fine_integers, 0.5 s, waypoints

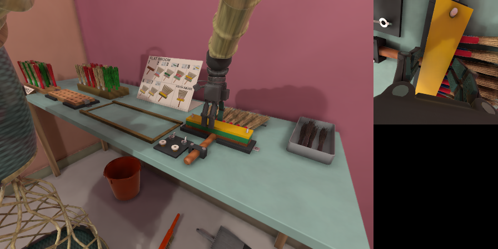R 692 -337 65, 0 0 -100, 98 18 0, 70. Base. Camera 175 -690 355, 65 62 -45, 70 -72 2
69224,-33669,6546,-20055,-24172,-29,6983,0,0,0

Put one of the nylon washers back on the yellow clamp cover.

68243,-33675,8125,-20053,-24176,-36,6970,2,0,3
